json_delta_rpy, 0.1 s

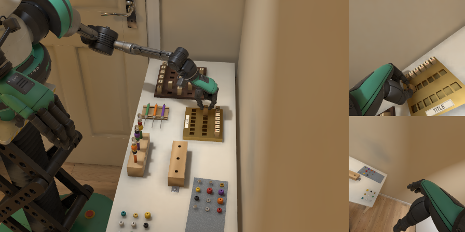R 368 -307 479, -1 0 -100, 100 0 -1, 96, tips 15 -12 123, 21 106 124, 4 106 125, -13 107 122, -28 104 102. L 541 343 56, 0 0 -100, -97 -23 0, 4, tips 15 -33 124, 16 -59 125, 7 -45 63, -10 -43 56, -22 -42 51. Base. Camera 795 -789 1036, -24 71 -66, 95 31 0

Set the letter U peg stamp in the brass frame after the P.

{"left": {"position": {"x": -0.2, "y": -0.4, "z": -2.4}, "grip": 0.00}}
